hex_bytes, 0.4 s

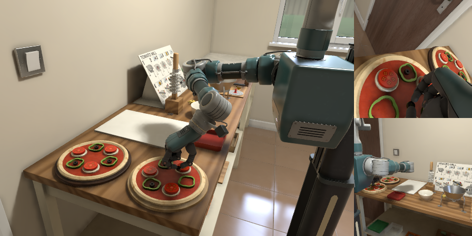R 21 455 612, -1 100 0, -97 -1 -23, 2, tips 18 33 107, 18 57 108, 7 44 66, -10 42 58, -22 41 53. Base. Camera 507, 2 42 91, 100 -4 0

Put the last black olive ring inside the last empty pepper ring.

93D73692C8037F77C1FFF8008008008008008008008008008017FC80D800800800800800800
